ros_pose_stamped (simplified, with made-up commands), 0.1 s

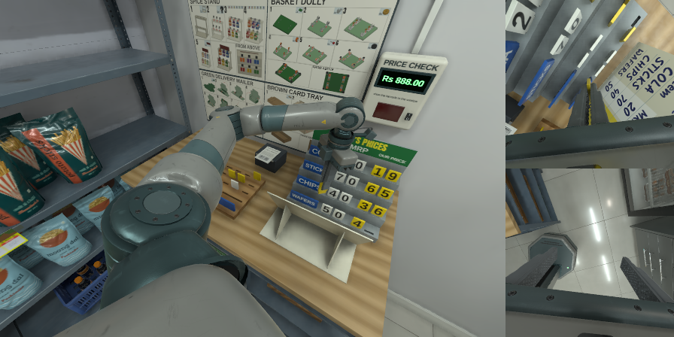R 457 -391 351, 0 0 -100, 0 -100 0, 128. L 565 340 154, 0 0 -100, -34 -94 0, 5. Base. Head 57 41. Camera 100 71 638, 41 64 -65, 84 -54 0
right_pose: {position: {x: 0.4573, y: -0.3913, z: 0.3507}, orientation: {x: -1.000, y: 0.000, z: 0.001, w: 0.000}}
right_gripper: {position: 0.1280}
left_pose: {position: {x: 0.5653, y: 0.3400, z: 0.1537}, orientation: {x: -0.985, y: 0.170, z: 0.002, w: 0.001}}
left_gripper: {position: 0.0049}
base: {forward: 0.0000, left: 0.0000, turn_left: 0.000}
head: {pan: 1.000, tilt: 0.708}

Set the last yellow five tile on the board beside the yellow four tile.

right_pose: {position: {x: 0.4574, y: -0.3914, z: 0.3505}, orientation: {x: -1.000, y: 0.000, z: 0.001, w: 0.001}}
left_pose: {position: {x: 0.5847, y: 0.2926, z: 0.1547}, orientation: {x: -0.962, y: 0.273, z: -0.002, w: -0.001}}
left_gripper: {position: 0.0000}
base: {forward: 0.0000, left: -0.0001, turn_left: 0.000}
